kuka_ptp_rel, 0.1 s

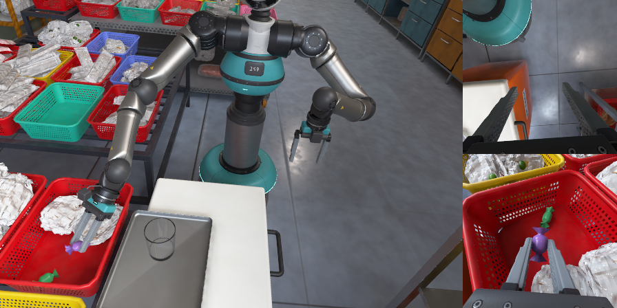R joints 50 41 -68 45 28 -34 -115, 590 -450 73, 60 -37 -70, -52 -85 1, 27. L joints 23 49 -28 135 62 -115 57, 278 196 196, 0 0 -100, -1 100 0, 80. Torso joints 25. Camera 1062 -79 831, -77 3 -63, -4 100 9

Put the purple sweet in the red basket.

R: GRIP(16.7)
